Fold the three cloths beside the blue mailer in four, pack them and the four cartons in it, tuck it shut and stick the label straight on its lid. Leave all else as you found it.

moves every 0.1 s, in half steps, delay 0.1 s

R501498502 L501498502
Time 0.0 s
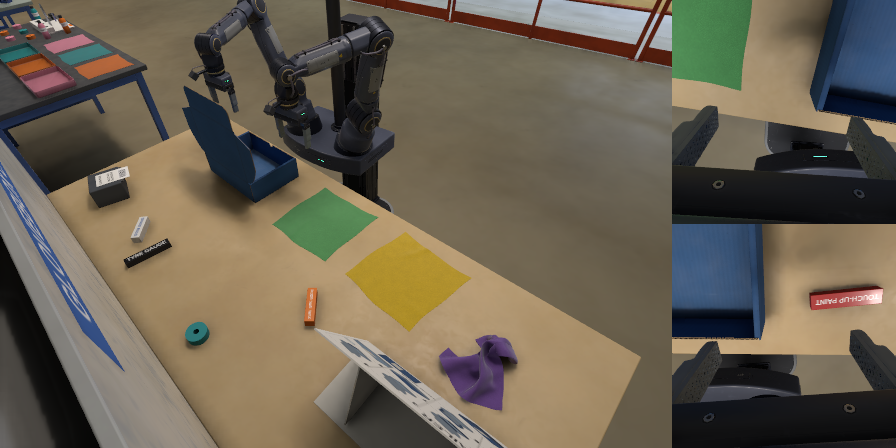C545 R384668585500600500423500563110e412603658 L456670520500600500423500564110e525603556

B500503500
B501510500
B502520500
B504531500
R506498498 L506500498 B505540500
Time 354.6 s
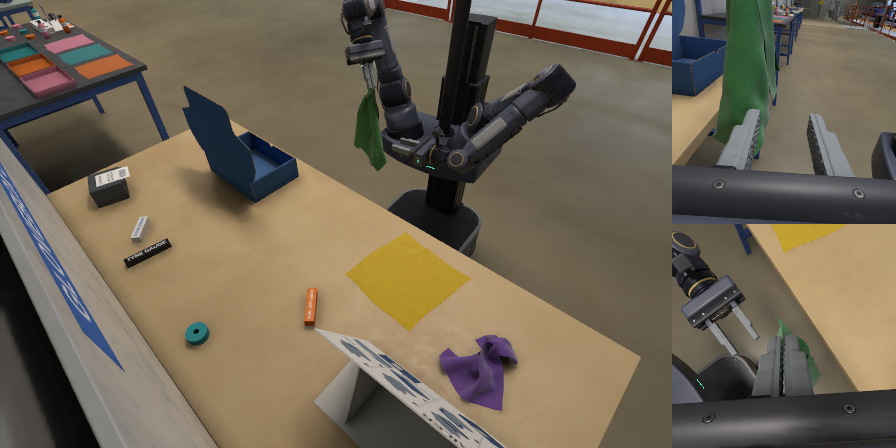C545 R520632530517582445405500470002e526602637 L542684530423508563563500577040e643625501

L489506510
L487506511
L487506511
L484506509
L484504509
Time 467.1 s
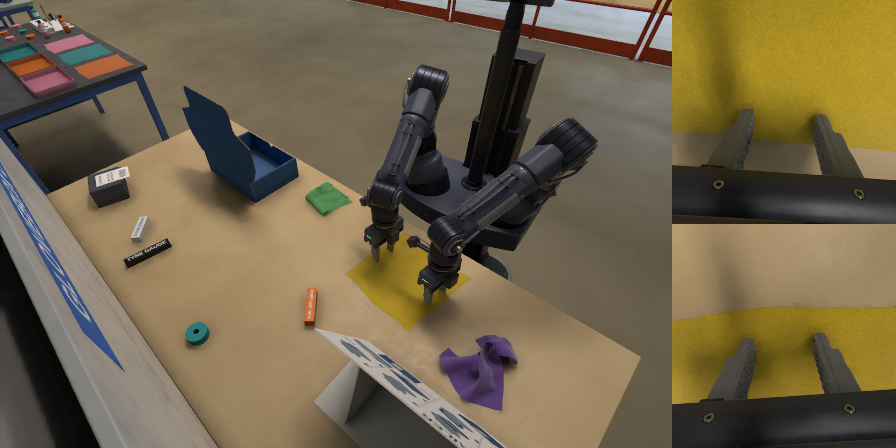C545 R523716431500600500577500564049e555613488 L554716394500600500577500564050e617619421

R501508502 L500508500
R501506502 L503508501500500500497
R501508502
hold
L503508501500500500490
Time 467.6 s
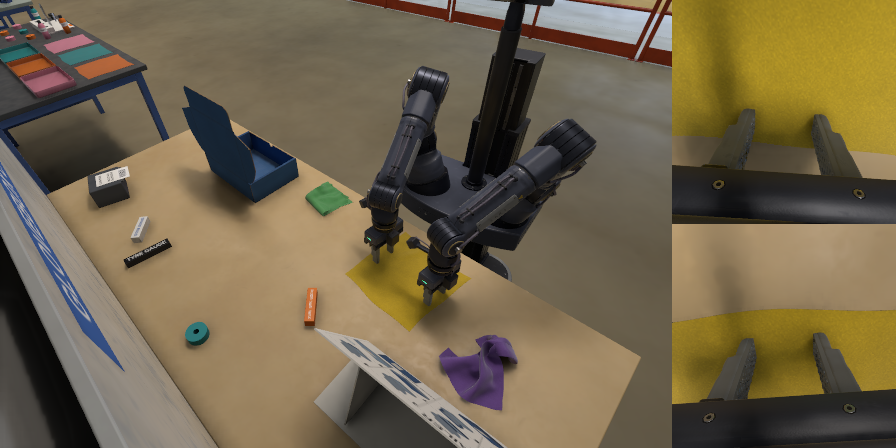C545 R523717431500600500576500565049e555614487 L554717394500600500577500564047e616619420

hold
L503506501500500500509
R501506502
hold
hold
hold
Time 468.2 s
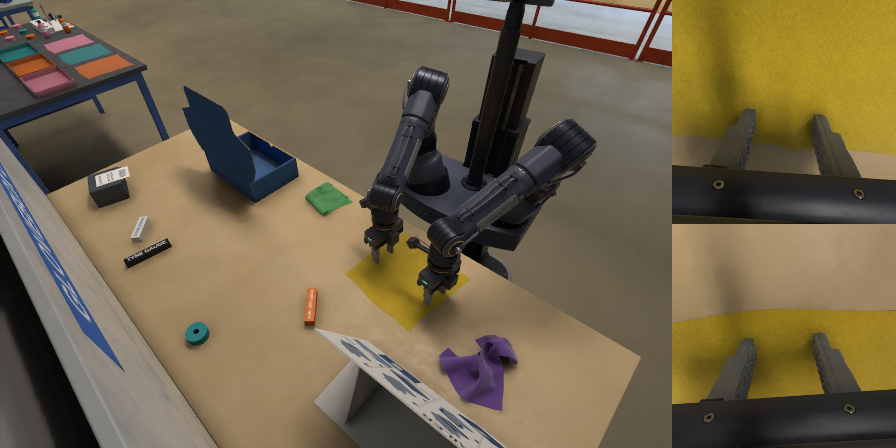C545 R523717431500600500576500565048e555614487 L554717394500600500577500564047e616619420

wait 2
R501506502500500500496 L503506501502500499497
L503506501501500497500
hold
R501506502498500501500
R501506502498500501492 L503508503502500499496
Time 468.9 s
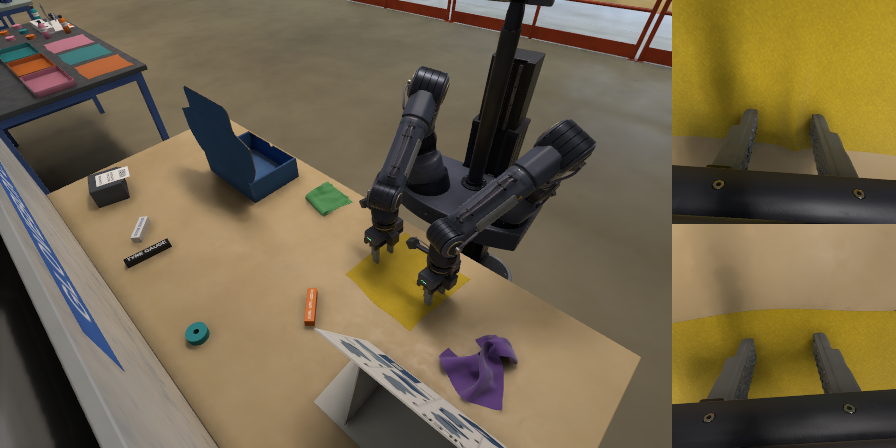C545 R523717431500600500576500565046e555614487 L554717394501600500577500564045e616619420

R499506503
hold
L503506503501500497500
hold
R499504503 L503508501
R499504503501500502497 L503508503501500497497
R499506503501500502497 L503508503501500497497
hold
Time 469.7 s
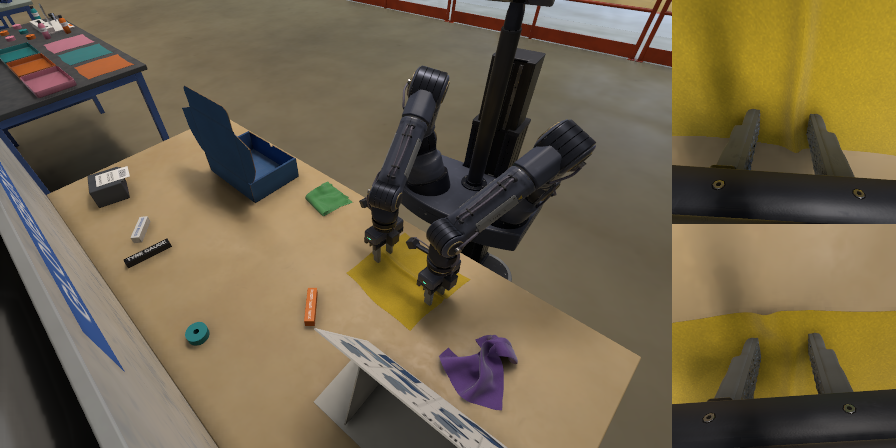C545 R523717431500600500576500565041e555613487 L554717393501600500577500564041e616619420

R499506503498500501497
hold
hold
L505506503
hold
R499506503500500500497 L503508503502500499496
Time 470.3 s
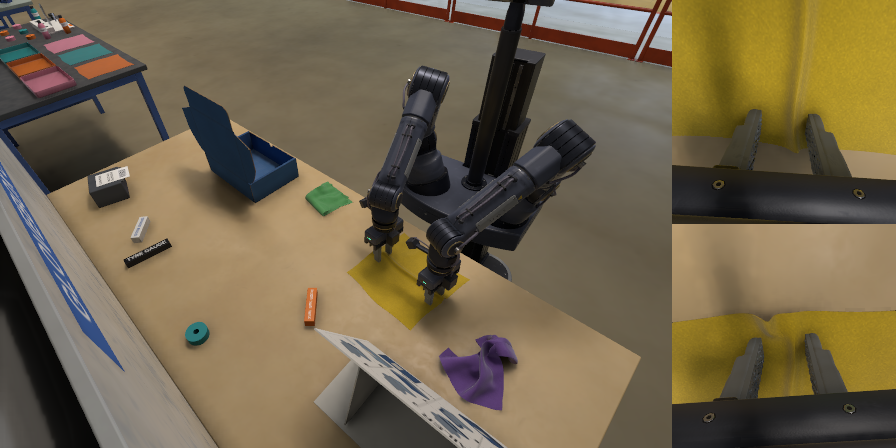C545 R523717431500600500576501565035e555613487 L554717393501600500577500564038e616619420

R499506503500500500496
hold
hold
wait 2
R499506503500500500497 L503506503501500497496
R499506503500500500496
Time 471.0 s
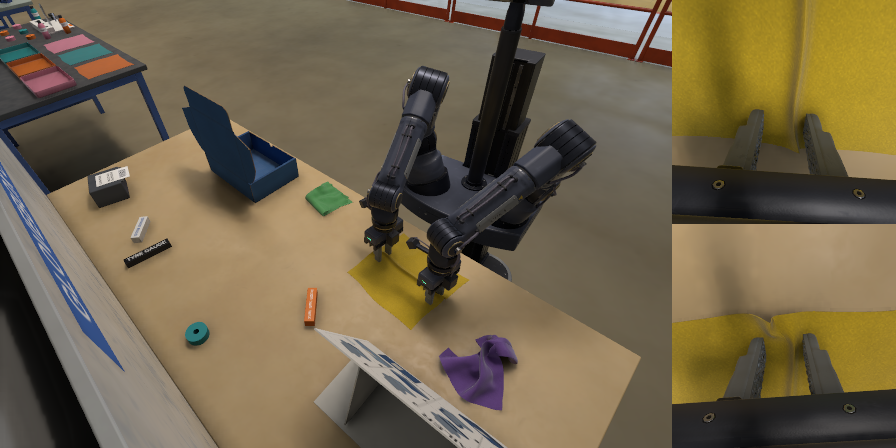C545 R523717431500600500576500565029e555613487 L554717393500600500577500564034e616619420

hold
L505508503
hold
hold
R499508504501500502503
hold
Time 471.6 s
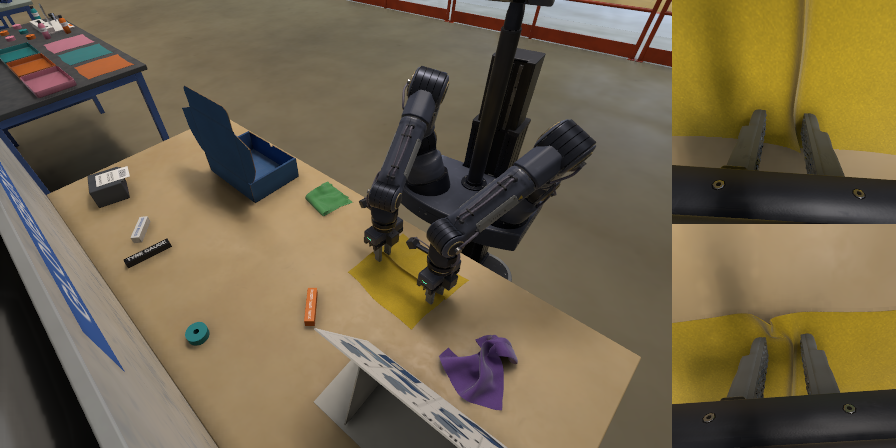C545 R523717431500600500576500565028e555614487 L554717393500600500577500564030e616619420

R499506504500502500497 L503506501501500497496
hold
L503508503
hold
hold
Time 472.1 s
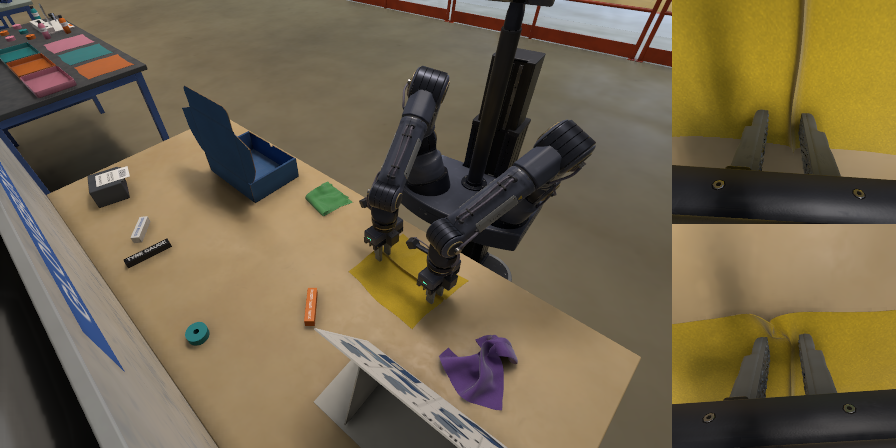C545 R523717431500600500577500564025e555613487 L554717393501600500577500564026e616619420

hold
R499508503
hold
R499506503
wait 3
L503506501
hold
hold
L505508503
hold
hold
R499508503500500500497 L503508501502500499496
hold
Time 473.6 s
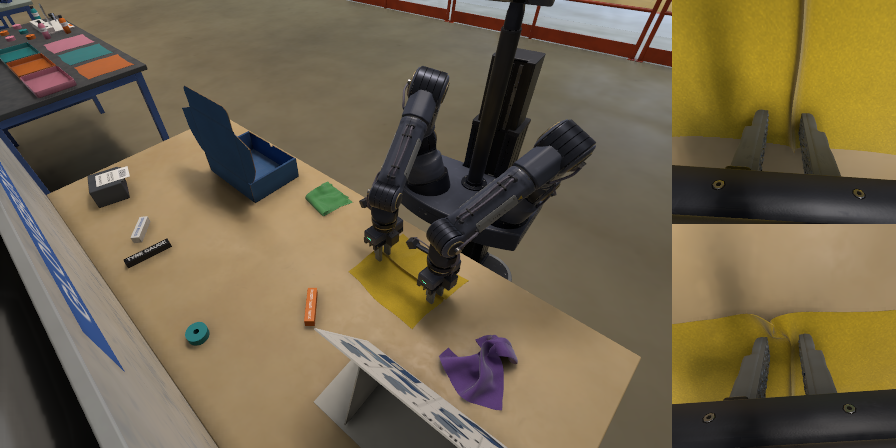C545 R523717431500600500577500564025e555614487 L554717393501600500577500564026e616619420

R499506503
L505506503
hold
L505508503
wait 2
R499506504500500500496 L503508501501500497496
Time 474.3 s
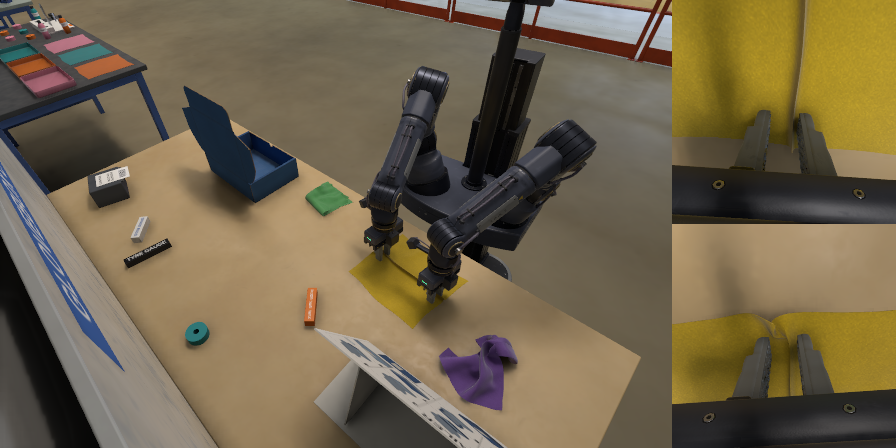C545 R523717431500600500577500564022e555614487 L554717393500600500577500564023e616619420

hold
hold
R499508504 L505508503
hold
hold
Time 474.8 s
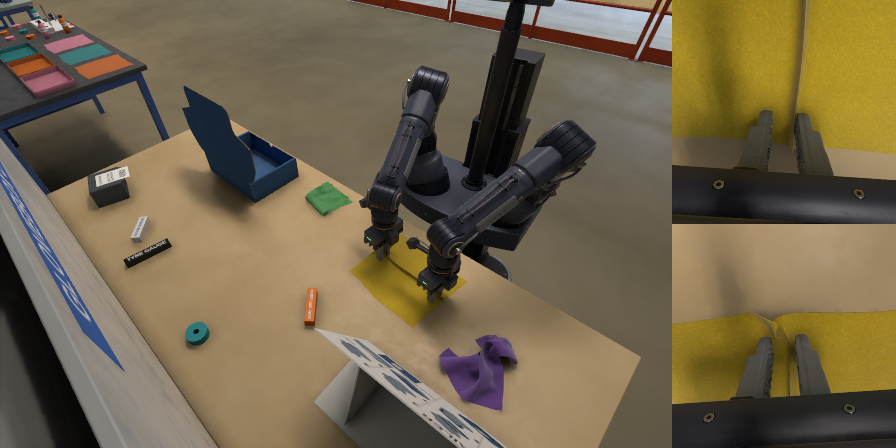C545 R523717431500600500576500564019e555613487 L554717393500600500577500563019e616619420

R499506503
hold
R499506504501500502496 L505506503501498497496
hold
L503508501
hold
R499508503
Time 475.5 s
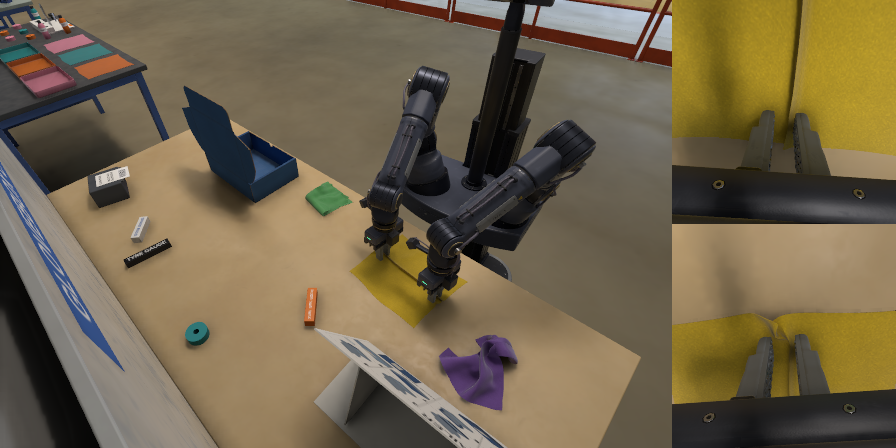C545 R523717431499600500576500565016e555613487 L554717393501600500577499564016e616619420

hold
R499506503
hold
R499506503498500501496 L504508501500500500495
hold
R499506503500500500500
L503506501501500497500
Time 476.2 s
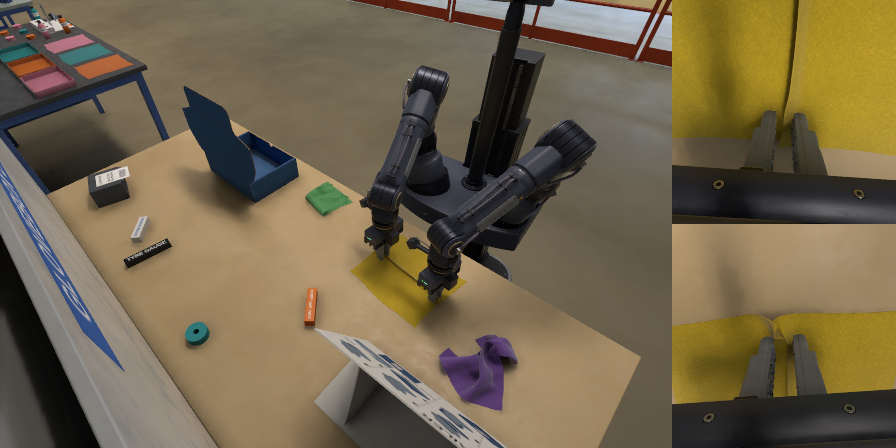C545 R523717431500600500576500565012e555613487 L554717393500600500577500564013e616619420

hold
L503508501
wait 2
R499508503500500500497 L504508501500500500496
R499506503500500500497
R499506503500500500505
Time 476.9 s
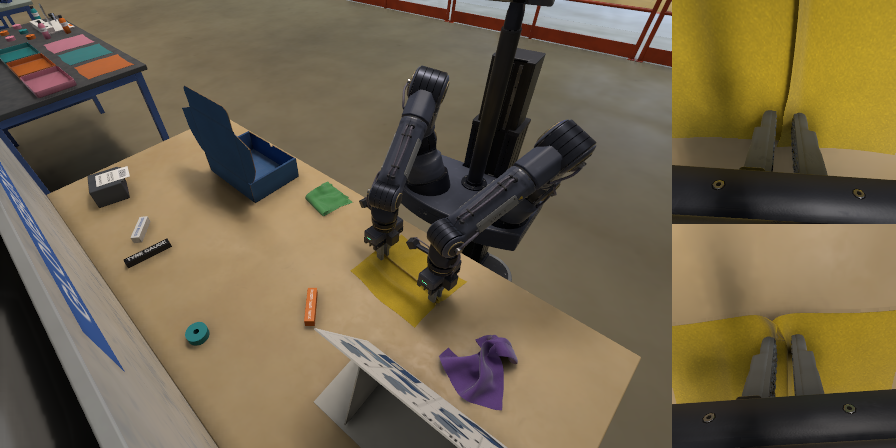C545 R523717431500600500576500565013e555613487 L554717393500600500577500564012e616619420

hold
L503506501
hold
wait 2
R499506503501500502504 L502508499501500497497
hold
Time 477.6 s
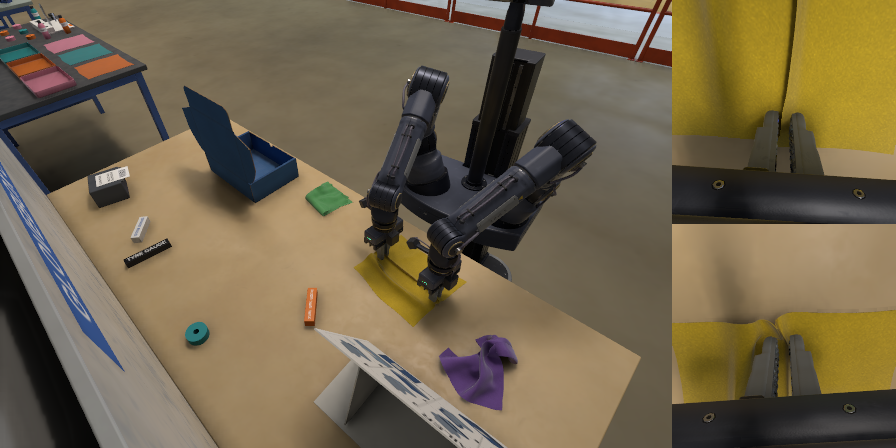C545 R523717431500600500576500565010e555613487 L554717393501600500577499564010e616619420

L503506501500500500500
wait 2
L502508499
hold
L504506501499500498496
R497506505500502500490
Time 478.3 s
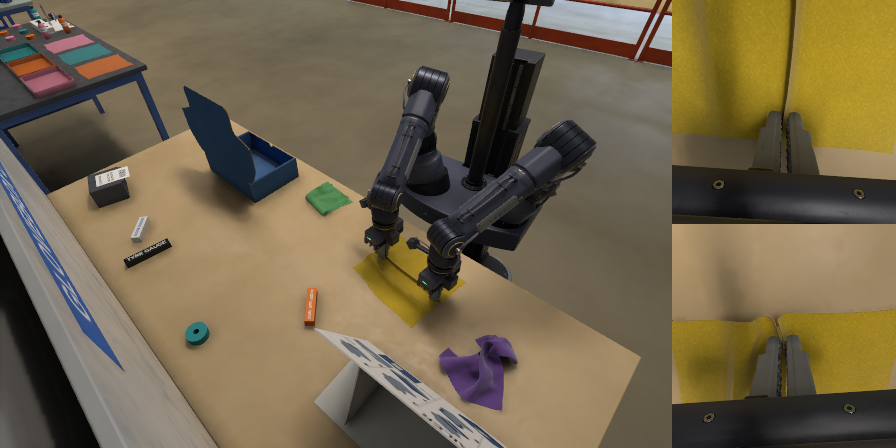C545 R523717431499600500576501565005e555614487 L554717393501600500577499564005e616619420

hold
L503508501502500499500
hold
hold
R497508503 L504506501
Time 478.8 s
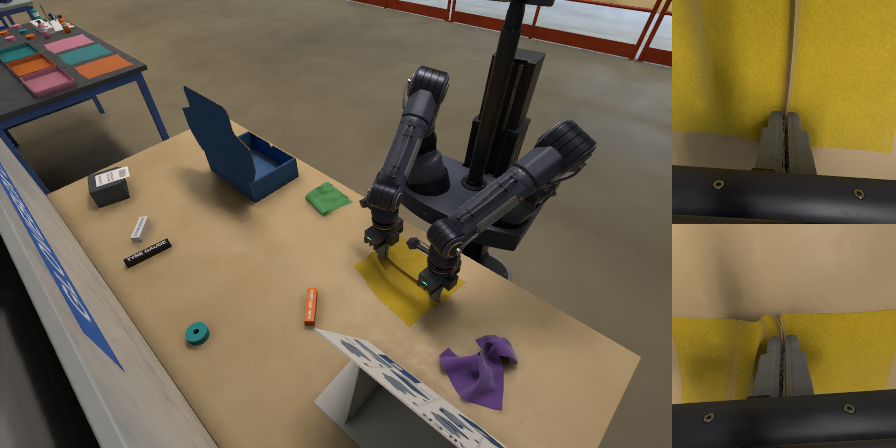C545 R523717431500600500576500564002e555613487 L554717393501600501577499564002e616619420

hold
hold
R497506505 L502508499
hold
L504508501
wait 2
R499504504 L504506501
R499500504 L504502501
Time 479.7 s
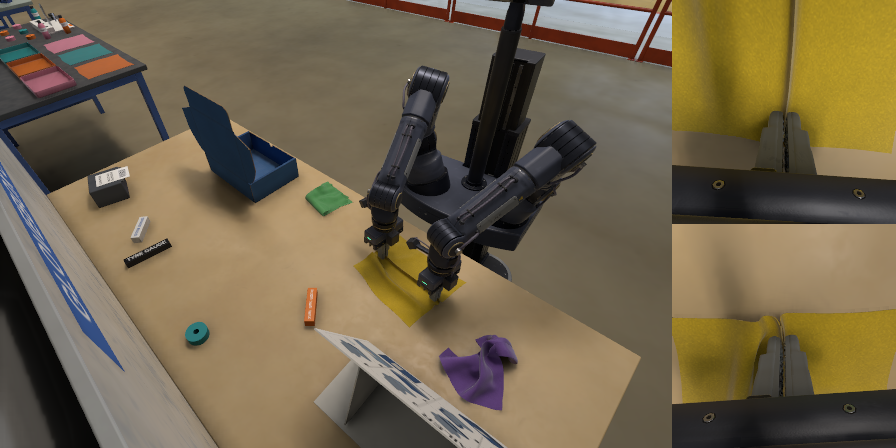C545 R523717431500600500576501564002e555613487 L554717393501600501577499564002e616619420

R499494504500500500500 L504496501
R499488504 L503488503
R501478504 L503478503498498501500
R501472504 L504472505
R502468506 L504466507
